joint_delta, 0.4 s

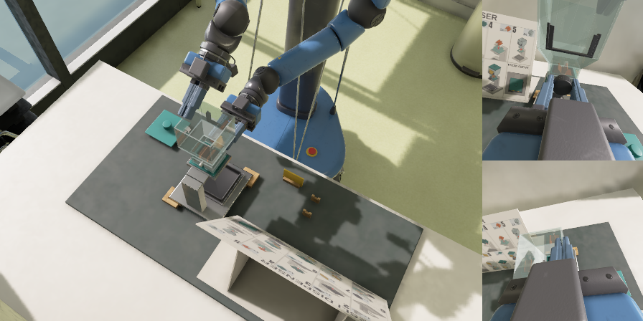R joints -26 7 112 -30 -69 31, 603 -78 1060, 84 -11 -53, -13 -99 -1, 3. L joints -39 0 73 -114 -34 118, 558 -24 923, 99 -14 -1, -14 -99 -1, 35. Torso joints 747. Base. Camera 1066 262 1806, -46 -21 -86, -41 91 0

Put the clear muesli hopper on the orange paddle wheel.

R502502495507496497497 L491488516512492490490 B501500500
